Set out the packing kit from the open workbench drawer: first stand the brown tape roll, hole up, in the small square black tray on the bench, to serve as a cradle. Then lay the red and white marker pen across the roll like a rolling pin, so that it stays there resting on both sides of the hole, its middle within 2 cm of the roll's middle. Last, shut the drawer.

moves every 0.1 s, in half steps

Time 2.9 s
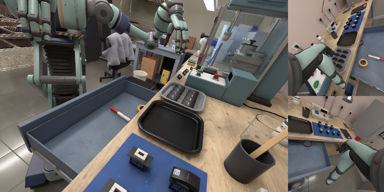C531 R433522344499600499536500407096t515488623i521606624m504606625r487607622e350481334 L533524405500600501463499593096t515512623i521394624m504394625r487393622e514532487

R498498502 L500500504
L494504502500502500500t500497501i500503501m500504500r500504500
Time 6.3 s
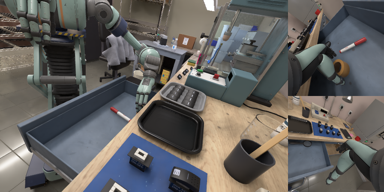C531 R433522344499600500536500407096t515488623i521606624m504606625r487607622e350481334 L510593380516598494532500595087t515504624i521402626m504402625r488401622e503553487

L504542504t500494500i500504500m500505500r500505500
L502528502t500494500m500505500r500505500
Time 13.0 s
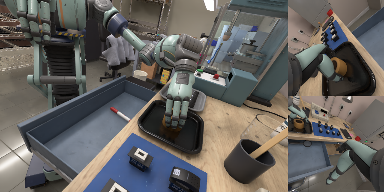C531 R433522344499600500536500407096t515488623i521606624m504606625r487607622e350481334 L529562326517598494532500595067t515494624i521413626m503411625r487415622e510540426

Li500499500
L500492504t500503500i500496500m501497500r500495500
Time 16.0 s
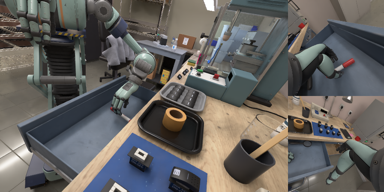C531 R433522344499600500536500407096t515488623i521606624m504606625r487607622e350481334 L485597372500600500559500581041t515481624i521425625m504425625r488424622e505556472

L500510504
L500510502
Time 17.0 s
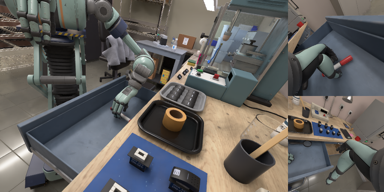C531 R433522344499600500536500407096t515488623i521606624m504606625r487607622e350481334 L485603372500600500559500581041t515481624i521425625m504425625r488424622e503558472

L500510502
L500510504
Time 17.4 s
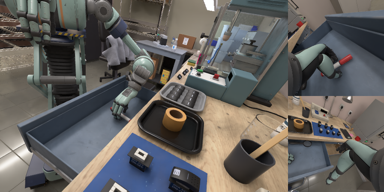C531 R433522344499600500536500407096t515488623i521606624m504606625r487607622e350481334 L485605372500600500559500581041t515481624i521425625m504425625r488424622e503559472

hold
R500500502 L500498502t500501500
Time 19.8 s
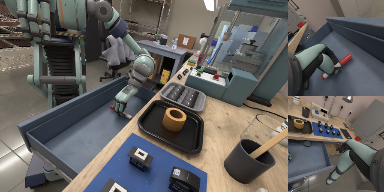C531 R433522344499600500536500407096t515488623i521606624m504606625r487607622e350481334 L485601372500600500559500581012t516468624i521440625m504441625r487444622e504557472

L506418496500500502500
L511398491
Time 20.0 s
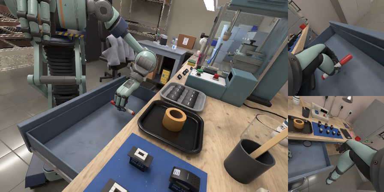C531 R433522344499600500536500407096t515488623i521606624m504606625r487607622e350481334 L486591371500600500559500581012t516468624i521440625m504441625r487444622e506555471

L517390485
L519386483
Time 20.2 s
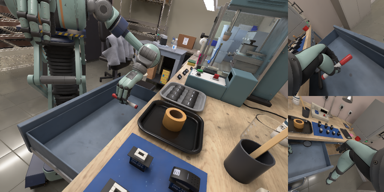C531 R433522344499600500536500407096t515488623i521606624m504606625r487607622e350481334 L488579369500600500559500581012t516468624i521440625m504441625r487444622e510551468

L521388482
L526392476
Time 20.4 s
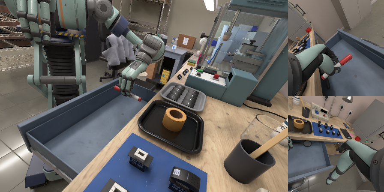C531 R433522344499600500536500407096t515488623i521606624m504606625r487607622e350481334 L490570367500600500559500581012t516468624i521440625m504441625r487444622e513547463

L534396469
L546408455t499488496
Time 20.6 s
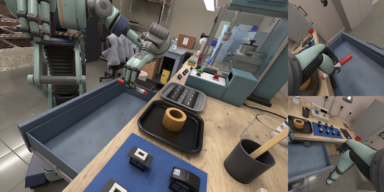C531 R433522344499600499536500407096t515488623i521606624m504606625r487607622e350481334 L494557362500600500559500581012t516468624i521440625m504441625r487444622e515544457

L557422442
L565446433
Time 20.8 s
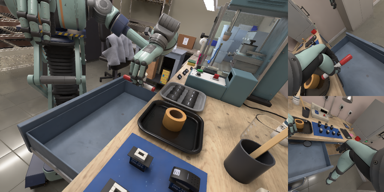C531 R433522344499600499536500407096t515488623i521606624m504606625r487607622e350481334 L501550355499600501559500581012t516467624i521440625m504441625r487444622e516540448

L572464427
L576482424
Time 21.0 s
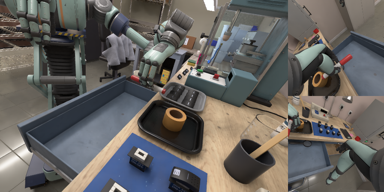C531 R433522344499600499536500407096t515488623i521606624m504606625r487607622e350481334 L509547347499600501559500581012t516468624i521440625m504441625r487444622e516538439

L576494420
L574502423
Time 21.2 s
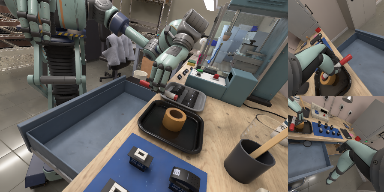C531 R433522344499600499536500407096t515488623i521606624m504606625r487607622e350481334 L517547339499600501559500581012t516467624i521440625m504441625r487444622e514534430

L572504427
L559510440
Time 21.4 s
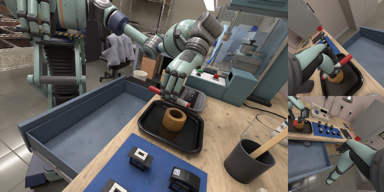C531 R433522344499600499536500407096t515488623i521606624m504606625r487607622e350481334 L524547331498600501559500581012t516467624i521440625m504441625r487444622e513530421

L544516455
L526522476
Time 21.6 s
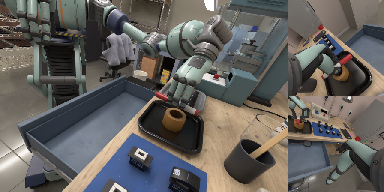C531 R433522344499600500536500407096t515488623i521606624m504606625r487607622e350481334 L529549326499600501559500581012t516467624i521440625m504441625r487444622e511526415

L511524493
L500516502
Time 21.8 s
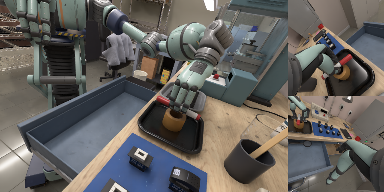C531 R433522344499600500536500407096t515488623i521606624m504606625r487607622e350481334 L530552326499600501559500581012t516467624i521440625m504441625r487444622e510525413

hold
hold
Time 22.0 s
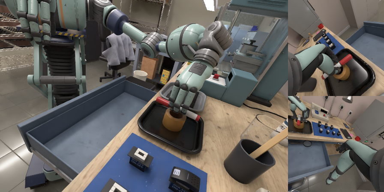C531 R433522344499600500536500407096t515488623i521606624m504606625r487607622e350481334 L529552326499600500559500581012t516467624i521440625m504441625r487444622e510526413

R498498502
L498500506
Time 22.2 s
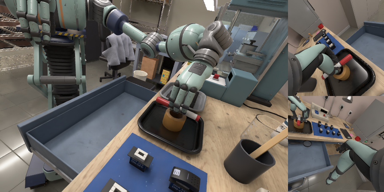C531 R433522344499600500536500407096t515488623i521606624m504606625r487607622e350481334 L529552326500600500559500581012t516467624i521440625m504441625r487444622e510526413

L498502506
L498504504
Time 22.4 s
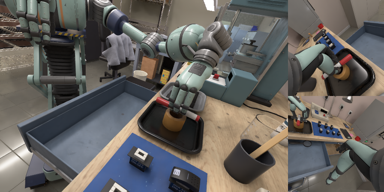C531 R433522344499600500536500407096t515488623i521606624m504606625r487607622e350481334 L529552326500600500559500581012t516467624i521440625m504441625r487444622e510526414

L498504504
L496506504
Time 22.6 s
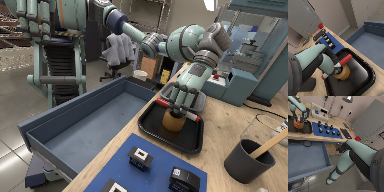C531 R433522344499600500536500407096t515488623i521606624m504606625r487607622e350481334 L530553326499600500559500581012t516467624i521440625m504441625r487444622e510526413

L496506506
L498506506
